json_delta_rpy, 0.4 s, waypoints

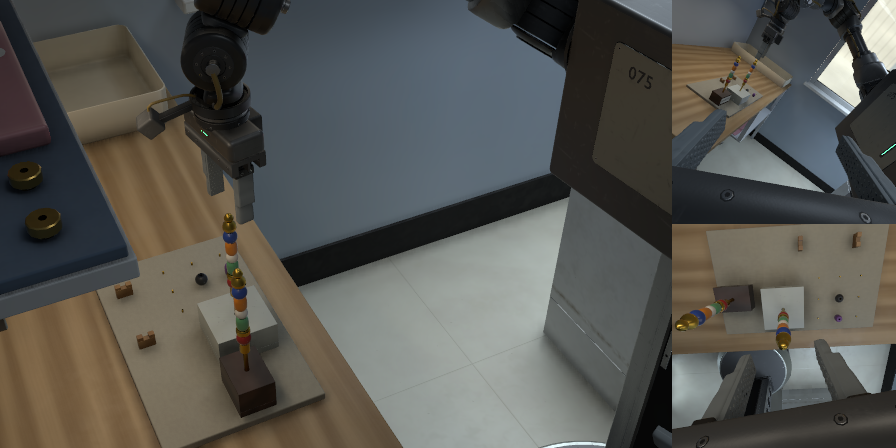R 531 -319 253, 0 0 -100, 5 -100 0, 60. L 352 246 335, 12 -99 -12, -93 -15 34, 110. Camera 915 523 972, -41 -65 -64, -84 54 0

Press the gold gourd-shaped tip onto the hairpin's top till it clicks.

{"right": {"position": {"x": -24.0, "y": -1.5, "z": 48.6}, "rotation": {"roll": 0.0, "pitch": 0.1, "yaw": 0.0}, "grip": 0.64}, "left": {"position": {"x": 0.0, "y": 0.0, "z": 0.1}, "rotation": {"roll": 0.0, "pitch": 0.0, "yaw": 0.1}}}
